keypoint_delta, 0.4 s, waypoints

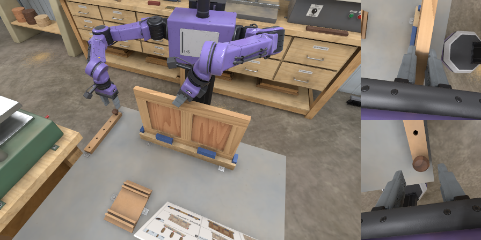R -349 653 636, 0 100 0, -93 0 36, 56. L -8 442 449, -44 88 17, 36 0 93, 20. Base. Camera 752, 0 78 63, 100 1 0

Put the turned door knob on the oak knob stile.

R500550500499500500499499500 L500500500493500483507500519 B500500500
